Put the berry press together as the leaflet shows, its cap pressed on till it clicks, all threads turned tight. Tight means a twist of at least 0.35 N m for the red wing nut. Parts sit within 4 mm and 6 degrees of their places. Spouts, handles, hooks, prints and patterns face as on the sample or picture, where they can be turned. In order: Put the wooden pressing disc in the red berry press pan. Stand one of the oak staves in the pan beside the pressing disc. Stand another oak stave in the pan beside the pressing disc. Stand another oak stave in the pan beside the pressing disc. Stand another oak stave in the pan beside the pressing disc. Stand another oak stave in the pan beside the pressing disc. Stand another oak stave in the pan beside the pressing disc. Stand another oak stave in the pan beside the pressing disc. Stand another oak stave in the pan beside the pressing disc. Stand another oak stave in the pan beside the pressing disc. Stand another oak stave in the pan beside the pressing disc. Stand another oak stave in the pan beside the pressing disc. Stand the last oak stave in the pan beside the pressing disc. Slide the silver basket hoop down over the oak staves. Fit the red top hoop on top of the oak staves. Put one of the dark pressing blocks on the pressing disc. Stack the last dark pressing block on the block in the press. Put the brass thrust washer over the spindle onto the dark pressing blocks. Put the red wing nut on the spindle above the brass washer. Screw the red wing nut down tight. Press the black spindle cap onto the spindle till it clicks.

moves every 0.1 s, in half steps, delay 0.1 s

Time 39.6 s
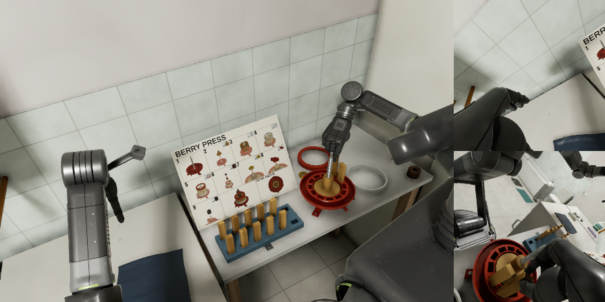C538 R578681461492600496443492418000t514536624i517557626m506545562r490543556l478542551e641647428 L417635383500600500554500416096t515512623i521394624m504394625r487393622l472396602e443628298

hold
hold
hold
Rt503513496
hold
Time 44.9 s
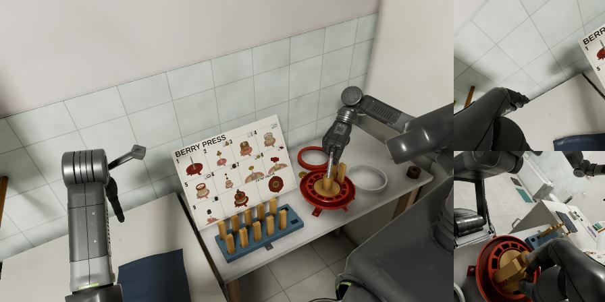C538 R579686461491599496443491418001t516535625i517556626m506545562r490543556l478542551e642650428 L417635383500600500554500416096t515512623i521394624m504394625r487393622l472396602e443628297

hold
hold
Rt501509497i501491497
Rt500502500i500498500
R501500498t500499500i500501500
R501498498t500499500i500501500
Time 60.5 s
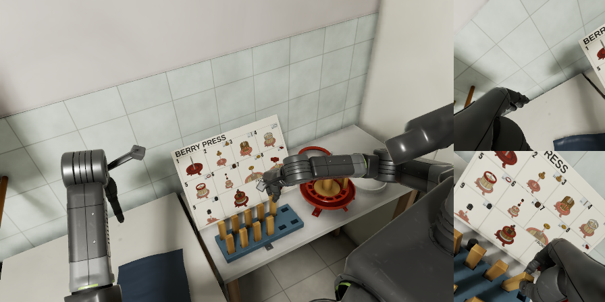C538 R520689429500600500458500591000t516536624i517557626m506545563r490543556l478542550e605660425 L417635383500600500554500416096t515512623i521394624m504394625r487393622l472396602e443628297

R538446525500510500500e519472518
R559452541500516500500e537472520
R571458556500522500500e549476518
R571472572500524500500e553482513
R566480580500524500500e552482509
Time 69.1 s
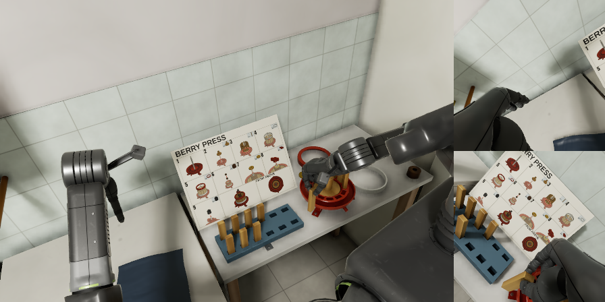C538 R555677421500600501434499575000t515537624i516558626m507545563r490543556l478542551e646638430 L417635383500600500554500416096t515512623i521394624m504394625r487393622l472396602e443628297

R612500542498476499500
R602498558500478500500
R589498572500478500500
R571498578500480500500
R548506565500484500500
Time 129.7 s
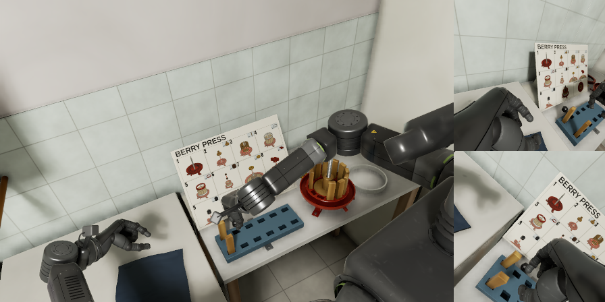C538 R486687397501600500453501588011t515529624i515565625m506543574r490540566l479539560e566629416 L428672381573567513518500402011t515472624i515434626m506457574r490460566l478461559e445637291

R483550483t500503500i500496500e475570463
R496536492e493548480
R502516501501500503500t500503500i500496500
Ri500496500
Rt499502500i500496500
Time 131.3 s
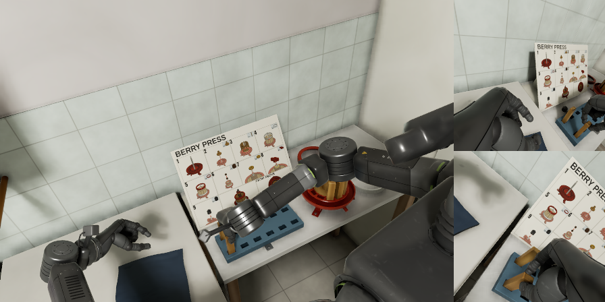C538 R483694395500600500458500591001t515534624i516556626m506544569r490540561l479539555e563639412 L428672381573567513518500402011t515472624i515434626m506457574r490460566l478461559e445637291

R503458499
R517452506500506500500m500500497r500501498l500501498
R540448519500514500500
R566454535500526500500m500500497r499501498l500501498e532480533
R587460547498534499500e544472542
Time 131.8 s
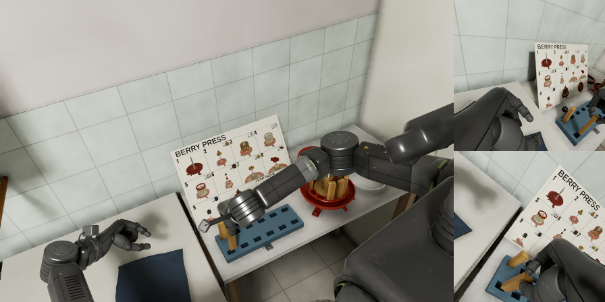C538 R488684398500600500464500593001t515534624i516555625m506544565r491541558l479540552e567634416 L428672381573567513518500402011t515472624i515434626m506457574r490460566l478461559e445637291

R600470552498538499500e553450548
R606476555500540500500t501514496m500501499r500502499l500501499e557432547
R607484555501540498500e559424541
R607490555501540498500e565424537
R607492555500540500500e564424528
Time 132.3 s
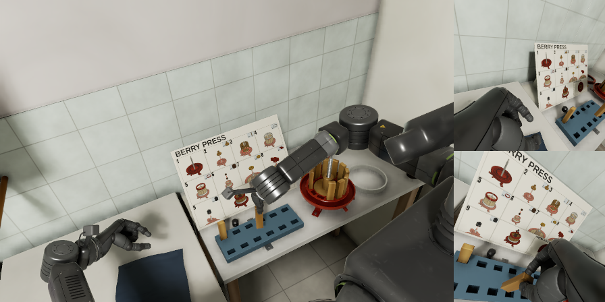C538 R512678411500600500496500600001t515534624i516556625m506545563r490543556l478541551e582619428 L428672381573567513518500402011t515472624i515434626m506457574r490460566l478461559e445637291

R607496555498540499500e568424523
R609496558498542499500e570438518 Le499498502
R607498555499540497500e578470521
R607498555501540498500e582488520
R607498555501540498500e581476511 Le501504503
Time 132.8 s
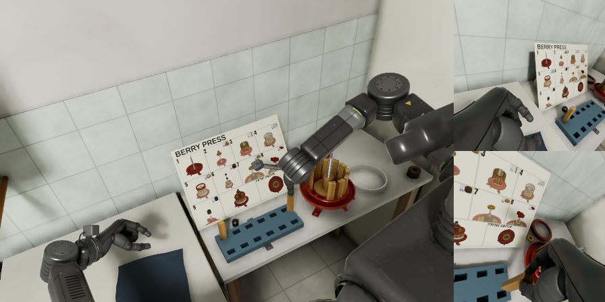C538 R539677425500600500530500595001t515534624i516556625m506545563r490543556l478542551e602607434 L428672381573567513518500402011t515472624i515434626m506457574r490460566l478461559e445636291

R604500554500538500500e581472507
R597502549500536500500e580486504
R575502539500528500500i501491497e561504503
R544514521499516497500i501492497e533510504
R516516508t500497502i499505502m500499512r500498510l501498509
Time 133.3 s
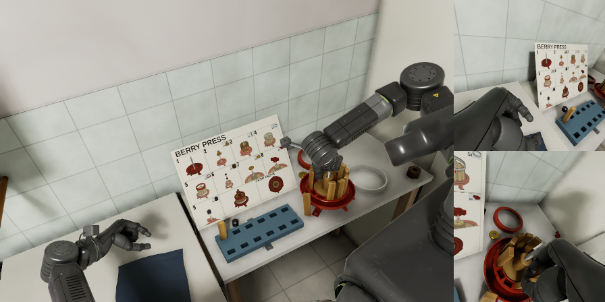C538 R561678437499600500557501582000t515540623i517550624m506545563r490543556l478542551e619604435 L428672381573567513518500402011t515472624i515434626m506457574r490460566l478461559e445637291

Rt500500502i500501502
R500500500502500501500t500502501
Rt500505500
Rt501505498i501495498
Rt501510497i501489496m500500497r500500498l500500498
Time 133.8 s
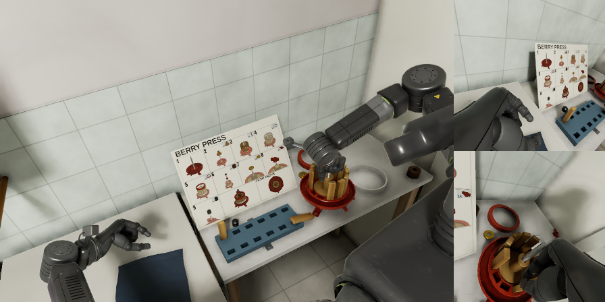C538 R562680437500600500558500582000t515540625i517553626m506544575r490541566l479539560e618605435 L428672381573567513518500402011t515472624i515434626m506457574r490460566l478461559e445638291

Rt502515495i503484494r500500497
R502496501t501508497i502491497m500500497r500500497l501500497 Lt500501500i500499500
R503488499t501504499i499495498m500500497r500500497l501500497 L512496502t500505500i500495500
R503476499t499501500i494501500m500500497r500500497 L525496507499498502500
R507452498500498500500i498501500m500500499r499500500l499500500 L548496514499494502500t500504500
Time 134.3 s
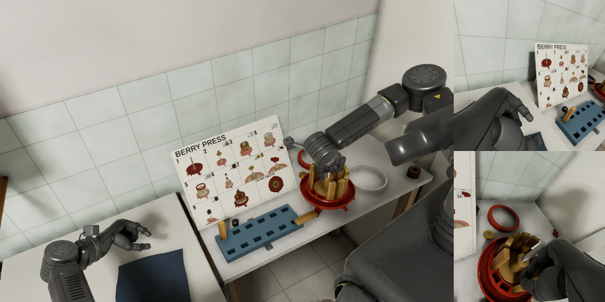C538 R562679437500600500558500582000t515539625i518549625m506544570r490541562l479540556e619604435 L429672381573567513518500402015t515474624i515432626m506457574r490460566l478461559e445638290

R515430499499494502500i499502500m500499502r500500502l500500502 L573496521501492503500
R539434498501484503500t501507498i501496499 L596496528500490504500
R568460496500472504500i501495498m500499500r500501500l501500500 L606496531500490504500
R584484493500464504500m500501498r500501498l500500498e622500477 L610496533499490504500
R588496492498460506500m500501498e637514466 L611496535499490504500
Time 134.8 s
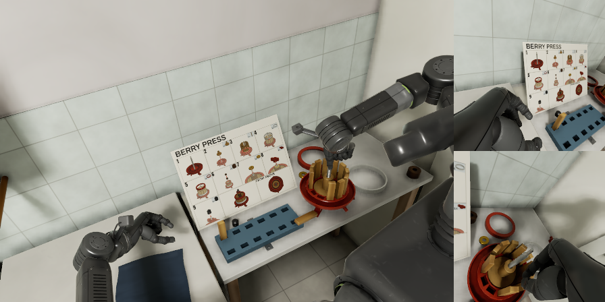C538 R571667437498600500546501589000t514541624i517552626m506543571r490541563l479539557e638600431 L449672388570569518525500403019t515477624i515429626m506457574r490460566l478461559e445637281

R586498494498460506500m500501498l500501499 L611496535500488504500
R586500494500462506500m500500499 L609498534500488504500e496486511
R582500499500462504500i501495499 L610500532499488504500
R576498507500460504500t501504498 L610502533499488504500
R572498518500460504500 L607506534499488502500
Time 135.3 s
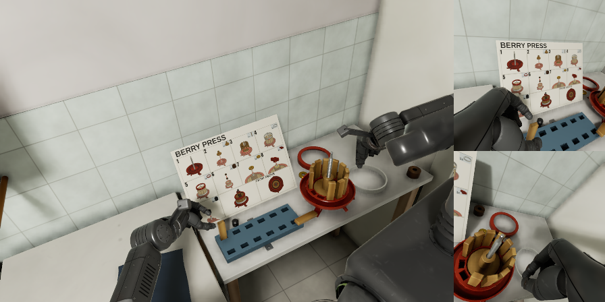C538 R592667436494600498513503599000t514542624i518553626m506544568r490541561l479540555e673612415 L477672397565572524535500406019t515477624i515429626m506457574r490460566l478461559e444634285

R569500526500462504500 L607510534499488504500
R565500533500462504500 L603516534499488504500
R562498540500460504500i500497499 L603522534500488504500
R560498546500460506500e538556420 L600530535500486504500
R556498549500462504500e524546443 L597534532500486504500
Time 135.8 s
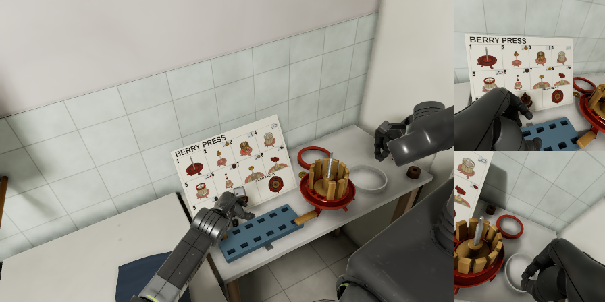C538 R608667444490599495479503598000t514541624i518551626m506544568r490541561l479540555e692630390 L504676405560574530543501410019t515477624i515429626m506457574r490460566l478461559e446644302

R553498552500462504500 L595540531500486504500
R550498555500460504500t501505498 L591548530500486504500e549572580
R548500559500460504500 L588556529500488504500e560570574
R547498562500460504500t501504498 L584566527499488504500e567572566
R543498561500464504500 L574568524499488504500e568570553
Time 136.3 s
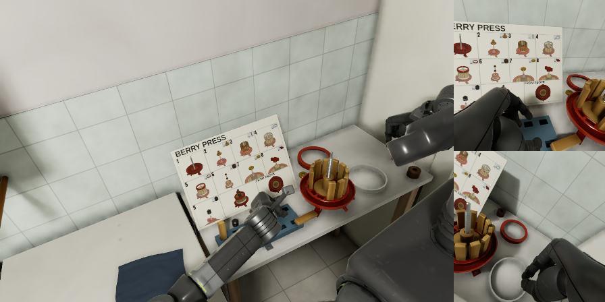C538 R622667457488599490448502585000t514540624i518551625m506544568r490541561l479540555e693633386 L527688413554576536553503415019t515477624i515429626m506457574r490460566l478461559e459662322

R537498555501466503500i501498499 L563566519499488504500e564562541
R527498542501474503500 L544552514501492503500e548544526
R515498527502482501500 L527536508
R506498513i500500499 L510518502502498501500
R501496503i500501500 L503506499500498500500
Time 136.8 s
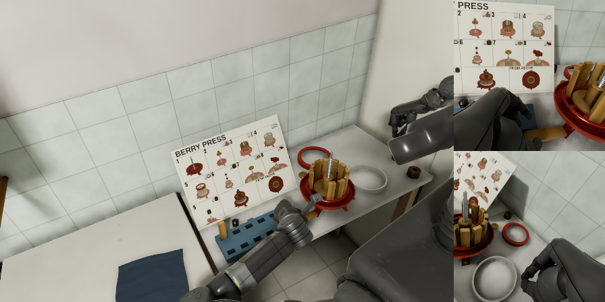C538 R630667469487598488430500571000t514539624i519549625m506544568r490541561l479540555e691630392 L540702418549577539559504419019t515477624i515429626m506457574r490460566l478461559e470672328

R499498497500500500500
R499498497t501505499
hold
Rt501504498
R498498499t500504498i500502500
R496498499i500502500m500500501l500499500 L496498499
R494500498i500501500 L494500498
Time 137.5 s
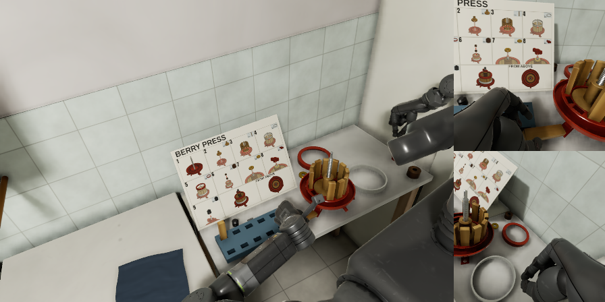C538 R630667469487598488429500571000t514539623i519549625m506544568r490541561l479540555e691629392 L540702418549578540559504420019t515477624i515429626m506457574r490460566l478461559e470672328

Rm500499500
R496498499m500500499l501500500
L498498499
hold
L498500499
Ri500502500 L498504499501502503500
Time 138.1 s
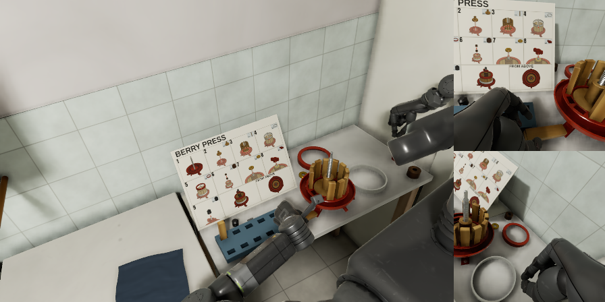C538 R629667469487598488429500571000t514539623i519549625m506544568r490541561l479540555e691629392 L540702418549578540559504420019t515477624i515429626m506457574r490460566l478461559e470672327

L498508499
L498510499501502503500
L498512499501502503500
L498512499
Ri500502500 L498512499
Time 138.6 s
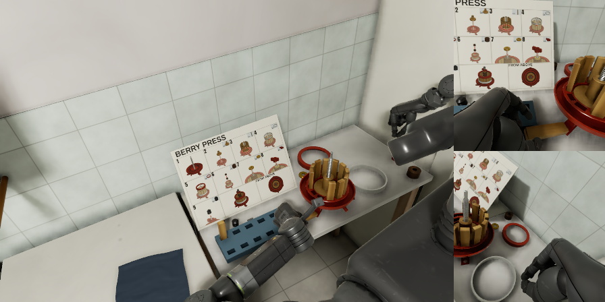C538 R629667469487598488429500571000t514539623i519549625m506544568r490541561l479540555e691629392 L539705418548578539558506419019t515477624i515429626m506457574r490460566l478461559e470673327

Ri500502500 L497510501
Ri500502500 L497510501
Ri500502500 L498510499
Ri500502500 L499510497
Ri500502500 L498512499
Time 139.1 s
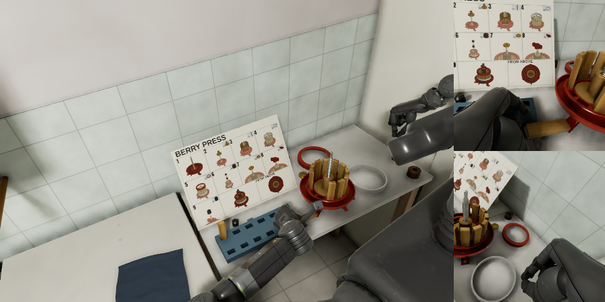C538 R629667469487598488429500571000t514539623i519549625m506544568r490541561l479540555e691629392 L539708418548578539558506419019t515477624i515429626m506457574r490460566l478461559e471674326

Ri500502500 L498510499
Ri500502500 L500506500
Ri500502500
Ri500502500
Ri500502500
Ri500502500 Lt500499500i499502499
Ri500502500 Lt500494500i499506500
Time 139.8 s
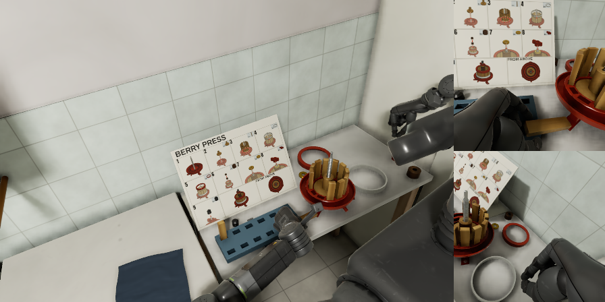C538 R629667469487598488429500571000t514539623i519549625m506544568r490541561l479540555e691629392 L539710418548578539558506419018t515477624i515430626m506457574r490460566l478461559e472675325

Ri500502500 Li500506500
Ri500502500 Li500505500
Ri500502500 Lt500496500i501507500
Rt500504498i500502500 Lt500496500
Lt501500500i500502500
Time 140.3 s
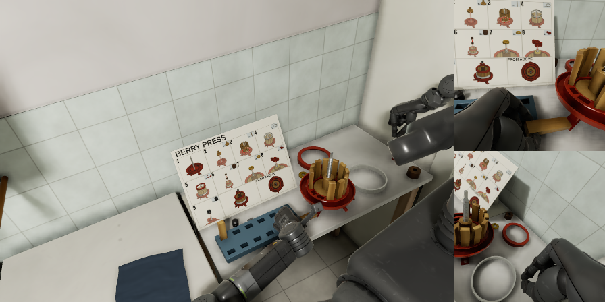C538 R629667469487598488429500571000t513539623i519549625m506544568r490541561l479540555e691629392 L539710418548578539558506419009t515471625i515437626m506457574r490460566l478461559e472675325

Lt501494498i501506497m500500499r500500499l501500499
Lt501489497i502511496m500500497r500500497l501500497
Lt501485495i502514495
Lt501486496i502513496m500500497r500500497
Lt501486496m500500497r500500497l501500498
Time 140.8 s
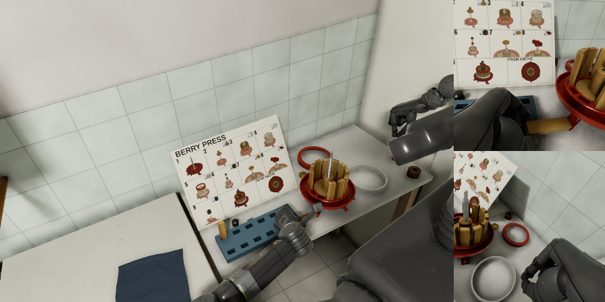C538 R629667469487598488429500571000t513539623i519549625m506544568r490541561l479540555e691629392 L539710418548578539558506419007t515470624i516438625m506456571r490460563l479461557e472675325

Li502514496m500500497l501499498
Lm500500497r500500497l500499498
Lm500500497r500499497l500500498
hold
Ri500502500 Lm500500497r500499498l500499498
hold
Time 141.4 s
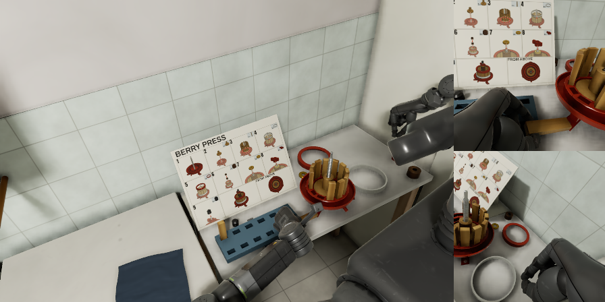C538 R629667469487598488429500571000t513539623i519549625m506544568r490541561l479540555e691629392 L539710418548578539558506419008t515470624i515438625m506456566r490459558l478459553e472675325

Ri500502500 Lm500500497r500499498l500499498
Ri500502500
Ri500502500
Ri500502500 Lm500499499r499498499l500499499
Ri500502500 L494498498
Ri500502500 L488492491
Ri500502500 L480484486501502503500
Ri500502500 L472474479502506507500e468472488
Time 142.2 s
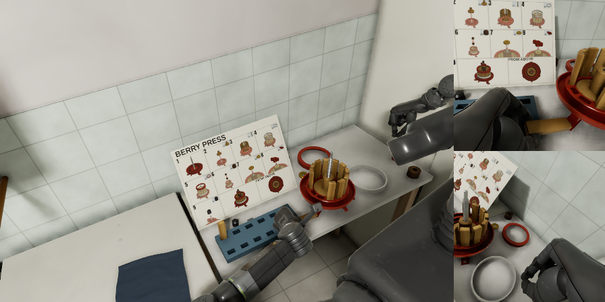C538 R629667469487598488429500571000t513539623i519549625m506544568r490541561l479540555e691629392 L538709417548578539558506419008t515470624i515438625m506455563r490457556l478458551e470674324

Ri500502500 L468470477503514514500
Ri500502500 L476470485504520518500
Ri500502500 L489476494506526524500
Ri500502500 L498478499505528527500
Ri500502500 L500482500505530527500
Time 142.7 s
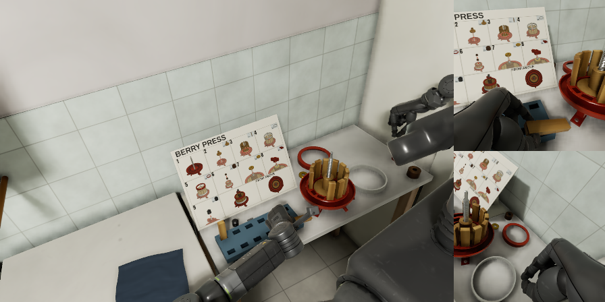C538 R629667469487598488429500571000t513539623i519549625m506544568r490541561l479540555e691629392 L533703413541584536543517411008t515470624i515438625m506455563r490457556l478458551e462665324

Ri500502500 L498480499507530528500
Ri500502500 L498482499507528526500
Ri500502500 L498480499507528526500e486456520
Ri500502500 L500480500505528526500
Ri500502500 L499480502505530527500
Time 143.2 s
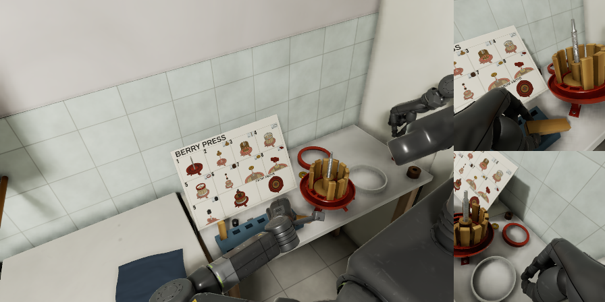C538 R629667469487598488429500571000t513539623i519549625m506544568r490541561l479540555e691629392 L533699413528591532514529405008t515470624i515438625m506455563r490457556l478458551e458655328

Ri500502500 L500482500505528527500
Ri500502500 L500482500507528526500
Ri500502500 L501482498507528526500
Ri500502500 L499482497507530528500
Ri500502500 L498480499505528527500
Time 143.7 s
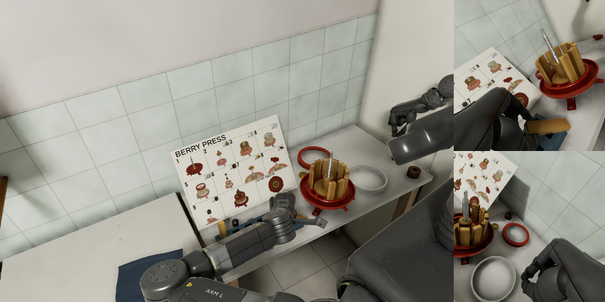C538 R629667469487598488429500571000t513539623i519549625m506544568r490541561l479540555e691629392 L532695414514594531483533407008t515470624i515438625m506455563r490457556l478458551e456644332

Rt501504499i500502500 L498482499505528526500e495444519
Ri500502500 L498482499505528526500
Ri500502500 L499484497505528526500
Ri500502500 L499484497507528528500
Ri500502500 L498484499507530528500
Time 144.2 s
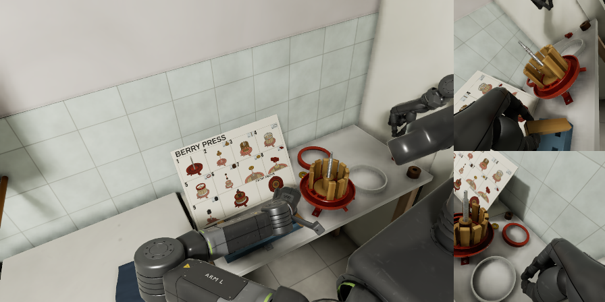C538 R629667469487598488429500571000t514538623i519549625m506544568r490541561l479540555e691629392 L532691414499594534453530417008t515470624i515438625m506455563r490457556l478458551e455631336

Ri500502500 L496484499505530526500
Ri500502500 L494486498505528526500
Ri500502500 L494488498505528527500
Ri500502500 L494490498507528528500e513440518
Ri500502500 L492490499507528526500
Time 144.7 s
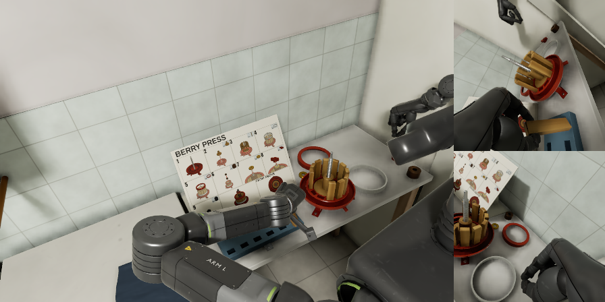C538 R629667469487598488429500571000t514538623i519549625m506544568r490541561l479540555e691629392 L531687414486590541428519434008t515470624i515438625m506455563r490457556l478458551e457617340

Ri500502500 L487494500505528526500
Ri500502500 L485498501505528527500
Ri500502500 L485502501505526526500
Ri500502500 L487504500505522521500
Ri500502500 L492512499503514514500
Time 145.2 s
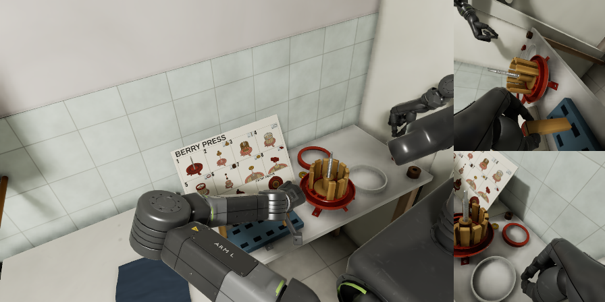C538 R629667469487598488429500571000t514539623i519549625m506544568r490541561l479540555e691629392 L527687415477584550412504454008t515470624i515438625m506455563r490457556l478458551e461606342

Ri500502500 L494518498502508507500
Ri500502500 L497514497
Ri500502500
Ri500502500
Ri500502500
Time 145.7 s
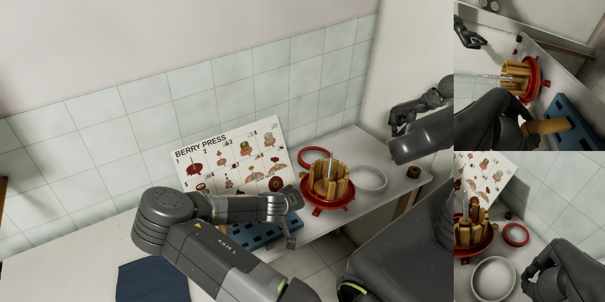C538 R629667469487598488429500571000t514539623i519549625m506544568r490541561l479540555e691629392 L526690415476582552409500458008t515470624i515438625m506455563r490457556l478458551e461607343

Ri500502500
Ri500502500 L500500500501498498500
Ri500502500 L500504500501496498500
Ri500502500 L498508499501496498500
Ri500502500 L499512497
Ri500502500 L499512497
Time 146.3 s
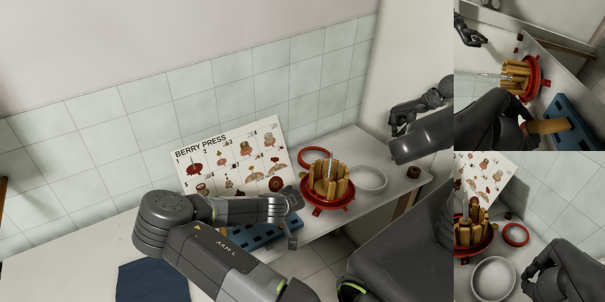C538 R629667469487598488429500571000t514539623i519549625m506544568r490541561l479540555e691629392 L527691415476582552410501456008t515470624i515438625m506455563r490457556l478458551e460610343

Ri500502500 L499510497
Ri500502500 L498510499
Ri500502500 L500512500
Ri500502500 L500512500
Ri500502500 L499510497
